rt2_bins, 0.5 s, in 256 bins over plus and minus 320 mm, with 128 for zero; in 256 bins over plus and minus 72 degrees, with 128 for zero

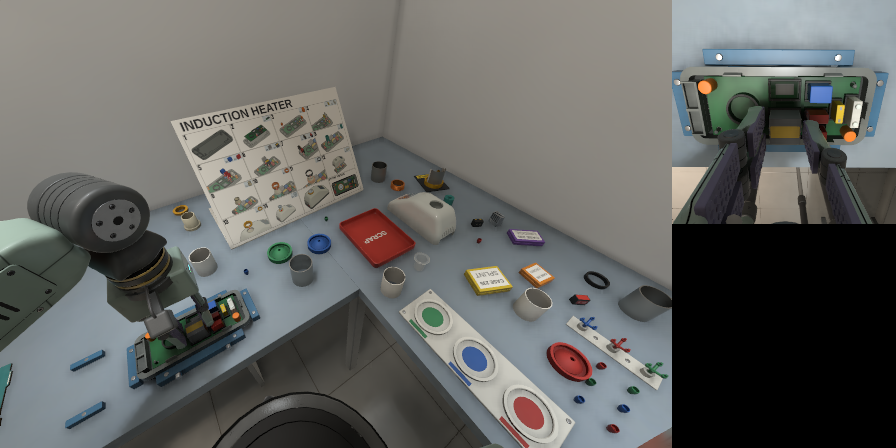R 495 139 58, 0 0 -100, 26 -97 0, 34. Base. Camera 234 -27 467, 69 -24 -68, -32 -95 0

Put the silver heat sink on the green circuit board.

0 132 95 144 128 128 128 183 128 128 128
